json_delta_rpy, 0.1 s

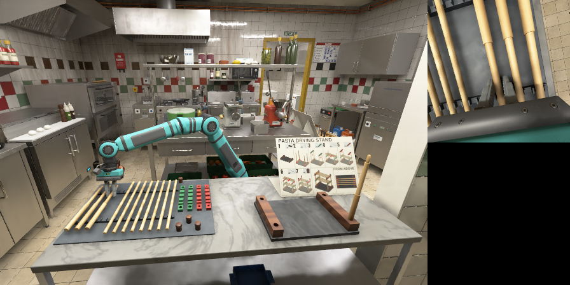R 197 -871 23, 26 -9 -96, -35 -94 0, 19. Base. Camera 1146 -753 589, -85 40 -34, 42 91 0

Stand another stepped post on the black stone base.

{"arm": {"grip": 0.06}}
